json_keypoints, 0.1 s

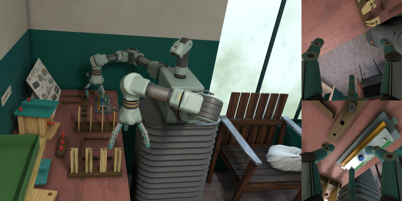R 445 -400 86, 0 0 -100, -99 -16 0, 84, tips 0 -56 147, 40 23 146, -42 24 146. L 340 419 288, 0 0 -100, 0 -100 0, 142, tips 0 82 147, 71 -41 147, -71 -41 147. Base. Camera 493 1381 946, -21 -87 -44, -98 18 10
{"right": {"points": [444.7, -399.8, 205.6, 496.1, -391.1, 85.6, 393.3, -408.0, 85.5], "thumb": [0.0, -55.8, 146.6], "index": [40.0, 23.0, 146.3], "middle": [-41.8, 24.3, 146.5]}, "left": {"points": [339.8, 419.1, 408.2, 339.6, 338.0, 288.3, 339.5, 500.1, 288.2], "thumb": [0.0, 82.0, 146.6], "index": [71.1, -41.1, 146.5], "middle": [-71.1, -41.1, 146.5]}, "base": [0.0, 0.0, 0.000]}

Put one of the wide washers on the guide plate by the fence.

{"right": {"points": [464.1, -381.6, 202.7, 506.3, -376.6, 82.6, 421.5, -386.2, 82.8], "thumb": [0.0, -47.8, 146.6], "index": [29.3, 16.4, 134.9], "middle": [-31.7, 18.2, 137.8]}, "left": {"points": [339.7, 419.2, 408.3, 339.3, 338.0, 288.5, 339.3, 500.1, 288.2]}}
